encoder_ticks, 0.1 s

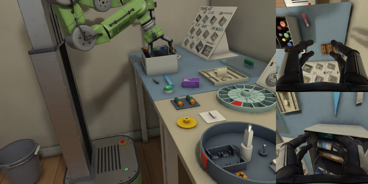R joints -29 -22 23 110 131 110 -4, 424 -75 888, 42 -4 -91, -90 8 -42, 60, tips 18 -39 146, 18 37 146, -18 37 146, -18 -37 146. L joints 15 -30 88 56 62 -150 -47, 440 291 995, 0 -1 -100, 8 100 -1, 45, tips 19 30 147, 18 -30 146, -18 -31 146, -18 31 147. Torso joints 777. Base. Camera 167 -1030 1147, 10 91 -41, 98 -16 -11
1715,1792,2314,3301,3534,3295,2006,60,18,-39,146,18,37,146,-18,37,146,-18,-37,146,2215,1705,3047,2683,2756,340,1508,45,19,30,147,18,-30,146,-18,-31,146,-18,31,147,777,0,0,2048

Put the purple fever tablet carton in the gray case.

1715,1785,2365,3319,3485,3385,1945,73,18,-45,146,18,45,146,-18,45,146,-18,-45,146,2215,1704,3048,2683,2755,340,1509,45,19,31,147,18,-30,146,-18,-31,146,-18,31,147,777,0,0,2048
